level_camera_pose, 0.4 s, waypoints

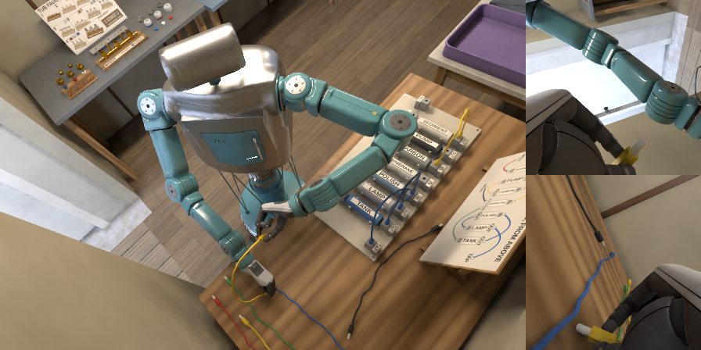R -207 1116 134, 2 86 -51, 79 -33 -52, 3, tips 15 33 124, 16 58 125, 6 44 71. L -168 838 254, -51 53 -68, 80 1 -60, 3, tips 17 -35 124, 16 -60 126, 7 -45 63. Base. Camera 1147, -18 87 47, 98 20 0
R448779283502586449579467448003t500500500i500500500m500500500 L458710313449553432580501440003t500500500i500500500m500500500 B500500500

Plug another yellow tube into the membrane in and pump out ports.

R442770286505586449586471459000t502515495i502486495m500500496 L458719309461553425589501454000t502481493i502517494
